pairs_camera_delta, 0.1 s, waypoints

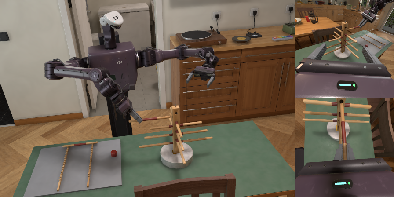R -40 101 1291, 66 70 27, 9 28 -95, 10. L 274 -86 1472, -50 63 -59, -84 -21 50, 110. Base. Camera 1732, -7 -87 -48

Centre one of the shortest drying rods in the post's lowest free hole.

R: position x=+11 y=+0 z=+1 grip=-10 | L: position x=+0 y=+0 z=+0 rotation rx=-0.2 ry=+0.2 rz=-0.4 | base forward=+0 left=+0 turn_left=+0.0
